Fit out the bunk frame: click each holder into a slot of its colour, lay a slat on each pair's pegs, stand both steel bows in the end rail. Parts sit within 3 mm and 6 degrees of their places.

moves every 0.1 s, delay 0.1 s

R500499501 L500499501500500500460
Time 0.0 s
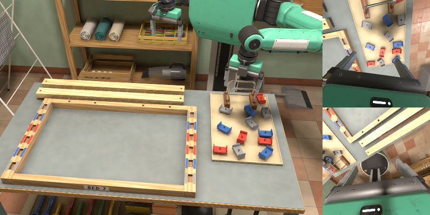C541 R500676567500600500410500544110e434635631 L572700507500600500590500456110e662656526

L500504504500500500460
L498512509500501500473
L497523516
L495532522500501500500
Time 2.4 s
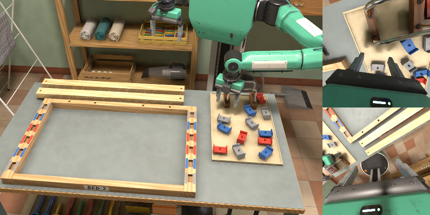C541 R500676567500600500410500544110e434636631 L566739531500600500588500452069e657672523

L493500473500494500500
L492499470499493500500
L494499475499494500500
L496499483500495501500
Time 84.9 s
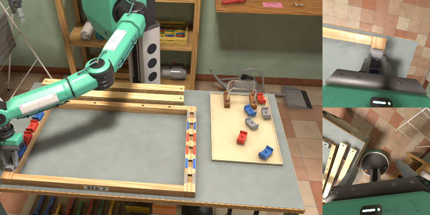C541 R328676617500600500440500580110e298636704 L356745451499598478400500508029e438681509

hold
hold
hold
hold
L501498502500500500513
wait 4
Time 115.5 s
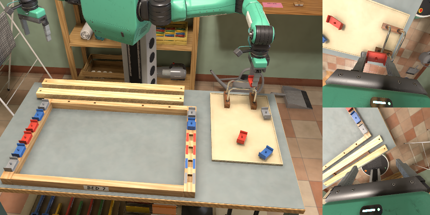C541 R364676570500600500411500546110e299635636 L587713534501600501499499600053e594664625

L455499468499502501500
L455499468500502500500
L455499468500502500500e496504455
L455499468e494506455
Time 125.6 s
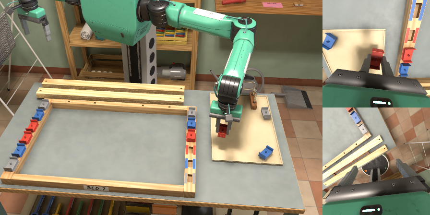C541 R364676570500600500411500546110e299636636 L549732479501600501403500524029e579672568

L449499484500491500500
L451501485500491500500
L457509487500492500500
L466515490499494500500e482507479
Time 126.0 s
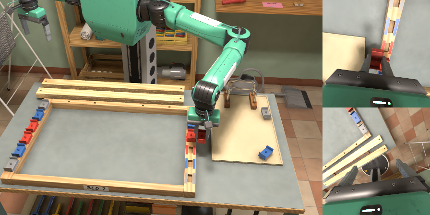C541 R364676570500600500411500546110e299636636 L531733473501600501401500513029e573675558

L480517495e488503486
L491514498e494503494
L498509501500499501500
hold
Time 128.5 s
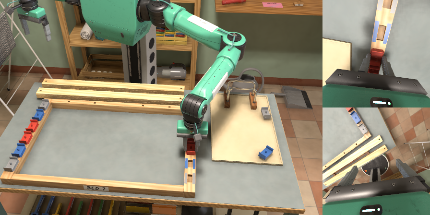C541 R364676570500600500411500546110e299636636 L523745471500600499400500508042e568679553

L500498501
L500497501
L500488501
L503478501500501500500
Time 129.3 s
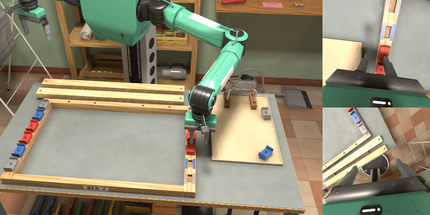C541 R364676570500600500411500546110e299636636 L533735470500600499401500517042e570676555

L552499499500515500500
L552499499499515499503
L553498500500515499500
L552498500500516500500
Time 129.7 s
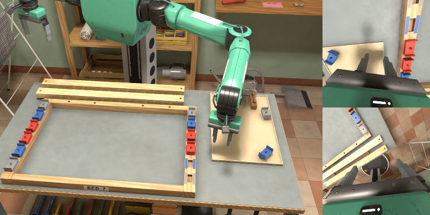C541 R364676570500600500411500546110e299636636 L557734470500600500408500540045e575674561

L552499500500516500500
L552499499500515499500
L552499499500515499500
L551500500499515500500
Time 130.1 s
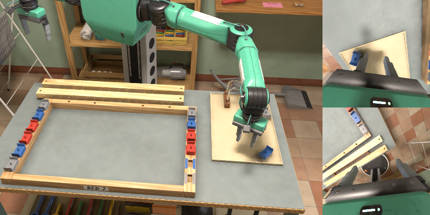C541 R364676570500600500411500546110e299636636 L577734469500600501418500557045e576674563

L546505500499514500500
L537510500500511499500
L523513500500507499500
L510512501
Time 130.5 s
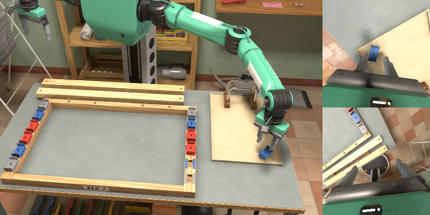C541 R364676570500600500411500546110e299636636 L596738469500600501430499572045e573676559

L503507501
hold
L500499502500501500500
hold
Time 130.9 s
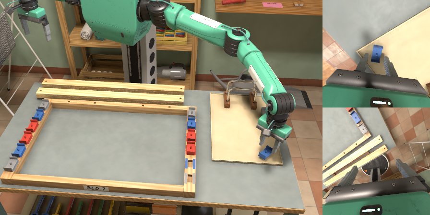C541 R364676570500600500411500546110e299636636 L597741469500600501431500572045e573676559

hold
L499508501
L498517502500499499500
L498520502
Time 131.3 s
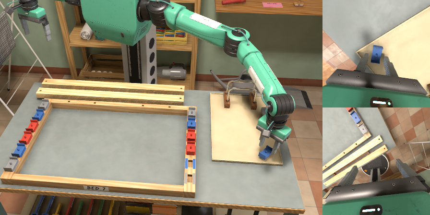C541 R364676570500600500411500546110e299636636 L596743469500600501431500572045e573677559

L499516501
L500508501
hold
hold
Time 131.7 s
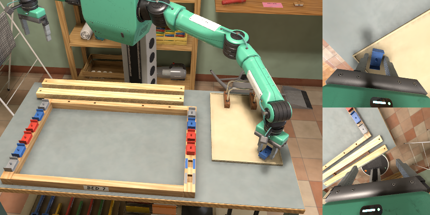C541 R364676570500600500411500546110e299636636 L596749469501600501431500572045e572679558

L499498502499500500460
L499499501499500500460
L500499501500500500461
hold
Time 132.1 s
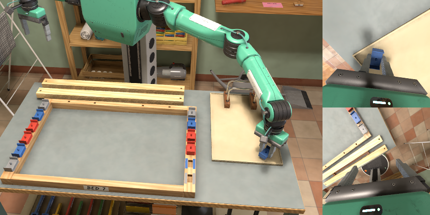C541 R364676570500600500411500546110e299636636 L596749469501600500431500572029e572678558

hold
hold
L499487502
L497473501
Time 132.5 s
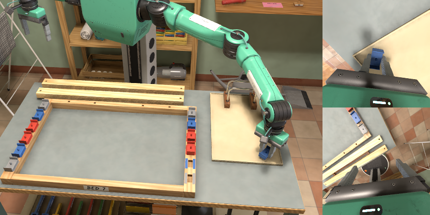C541 R364676570500600500411500546110e299636636 L596749469501600501431500572029e572679558

L488460499500497500500
L475457497500493500500
L461469494500489500500e499493498
L450484492500486500500e495497492
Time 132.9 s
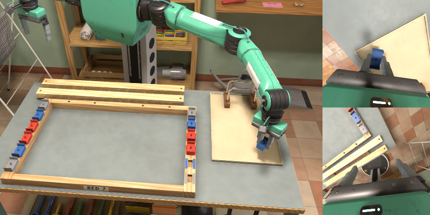C541 R364676570500600500411500546110e299636636 L589734468501600500426500567029e574675560

L443494490500485500500e492500489
L443498490500484500500
L443499490500484501500
L443498490500484501500
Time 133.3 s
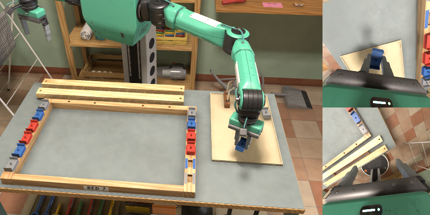C541 R364676570500600500411500546110e299636636 L566732463501600501413501549029e571675557

L443498491500484500500
L443499491500484500500
L443499490500485500500
L445501490500485500500
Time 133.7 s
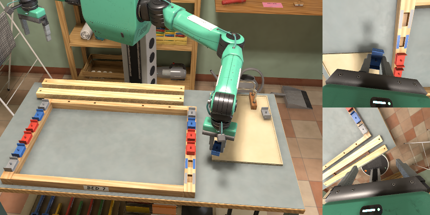C541 R364676570500600500411500546110e299636636 L543732458501600501404501528029e565677550

L450507492500486500500
L458514494500488501500
L474518497499493501500
L489517499499497500500
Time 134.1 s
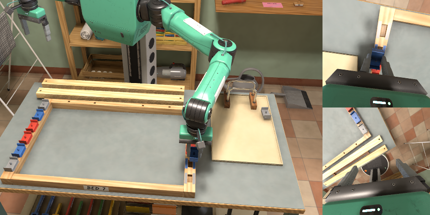C541 R364676570500600500411500546110e299635636 L522738454500600501400500509029e555680541

L498509501
hold
L500498501500500500500
L500498501
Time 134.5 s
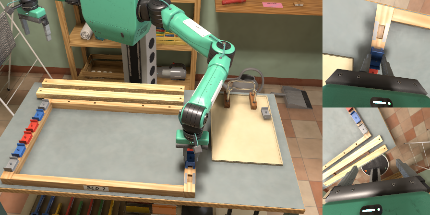C541 R364676570500600500411500546110e299635636 L522740454501600501400501508029e555681541

hold
L499500501
L499502501
L500504501499499500500
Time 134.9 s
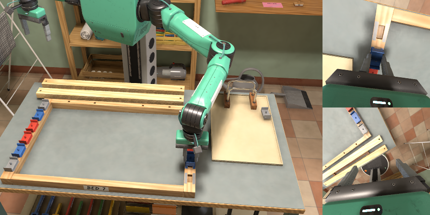C541 R364676570500600500411500546110e299635636 L522741454501600501400501508029e554681541

L500505502
L500506502
L500508501
L499515501
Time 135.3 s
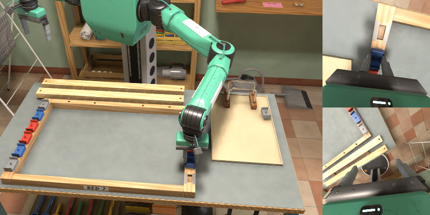C541 R364676571500600500411500546110e299635636 L522743454501600500400501507029e555682541

L499521501
L499521501
L500518501
L500506501
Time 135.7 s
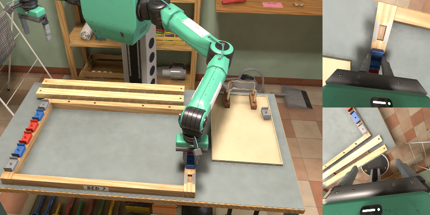C541 R364676571500600499411500546110e299635636 L522745454501600499400501507029e554683541

L500498501
L499496501
hold
L499496502
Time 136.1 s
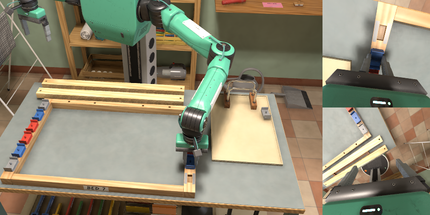C541 R364677570500600500411500546110e299636636 L522745454501600500400501507029e555683541

hold
L499498502500500500500
hold
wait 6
L500498502500500500513
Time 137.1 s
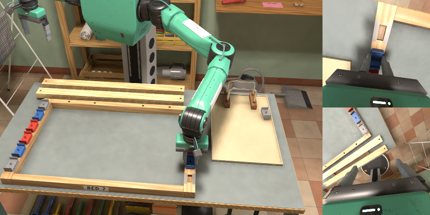C541 R364676570500600500411500546110e299635636 L522745454501600500400501507029e555683541

hold
hold
hold
hold
L500491501
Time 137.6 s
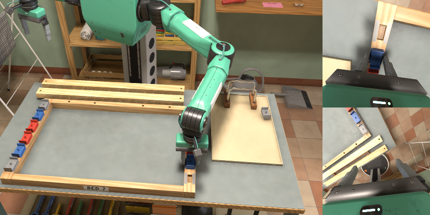C541 R364676570500600500411500546110e299635636 L522745454501600500400501507042e555683541

L500478502
L509472510500500500500
L523475521
L536484530500499500500
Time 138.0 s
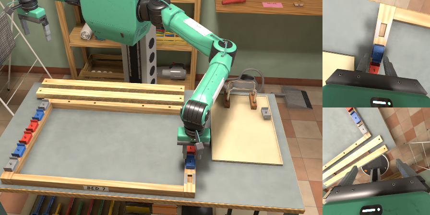C541 R364676570500600500411500546110e299635636 L526736457501600500400501507042e560680545

L542492535
L543497537501499500500
L543499537501499500503
L542499536500498500500
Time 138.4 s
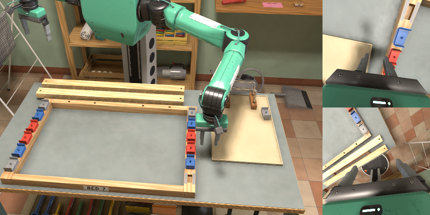C541 R364676570500600500411500546110e299635636 L544734472501600500400501506045e574675560

L543499537
L542498537500499500500
L543498536
L543499536501499500500
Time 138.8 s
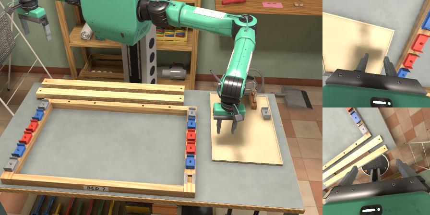C541 R364676570500600500411500546110e299636636 L562734487501600500400501504045e584667577

L542499536501498500500e514485536
L542499536e512487535
L543498537500499500500e511489537
L543498537500499500500
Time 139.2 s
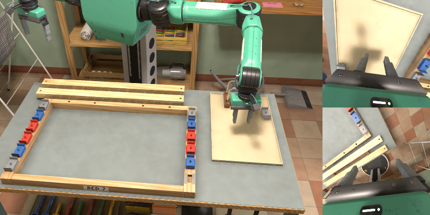C541 R364676570500600500411500546110e299635636 L580734502501600500400501502045e590661593

L543499536500498500500
L543499536
L543499536500499500500
L540502535500499500500e502493526
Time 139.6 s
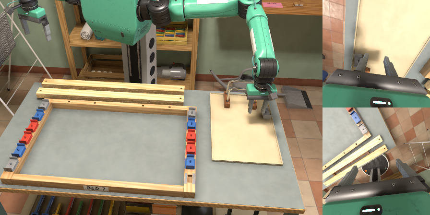C541 R364676570500600500411500546110e299635636 L596734515501600500400501500045e592657604

L536507531e502499520
L525512522500499500500
L514514512
L505511505
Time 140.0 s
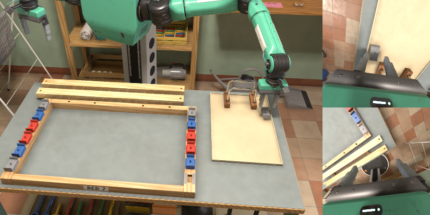C541 R364676571500600500411500546110e299636636 L609738526500600500400500499045e592655613

hold
hold
hold
L500501502
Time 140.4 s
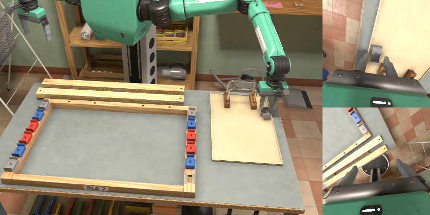C541 R364676570500600500411500546110e299636636 L610740527501600500400501499045e592655613

L500509501
L500517501500499500500
L500519501
L499516501
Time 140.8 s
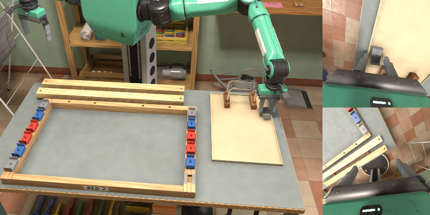C541 R364676570500600500411500546110e299636636 L610745527501600501400501498045e593656612

L499508501
hold
hold
L500499501500500500460
L500499501500500500460
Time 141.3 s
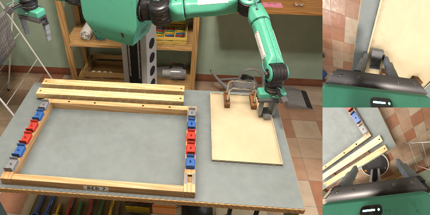C541 R364676570500600500411500546110e299636636 L610749527501600501400501498045e592657610

L500499501500500500464
hold
hold
hold
L499487501
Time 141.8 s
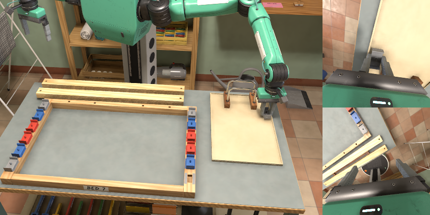C541 R364676570500600500411500546110e299636636 L610749527501600501400501498029e592657610

L498474500e500497508
L495462497e500497507
L489457491e499495502
L477468480500501500500e499499488
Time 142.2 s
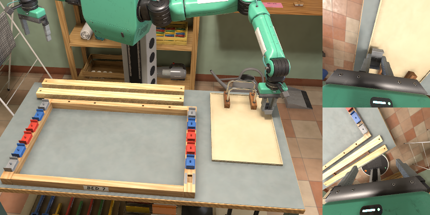C541 R364676571500600500411500546110e299636636 L609738525500600500400500498029e592655613

L467484468e498504475
L461495462500502500500e497510465
L461499462e495511463
L460499463500501500500e494513463
